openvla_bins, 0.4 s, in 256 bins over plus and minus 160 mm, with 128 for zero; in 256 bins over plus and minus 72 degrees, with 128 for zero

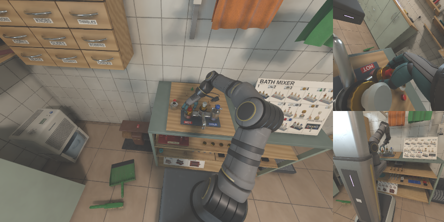R 136 -5 719, 0 63 77, -95 23 -19, 34, tips 12 15 105, 17 61 105, 3 62 105. Base. Camera 1405, 0 -63 -77

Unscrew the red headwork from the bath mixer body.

130 128 128 128 78 67 61 128 128 128 128 128 128 128 128 128 128 128 128
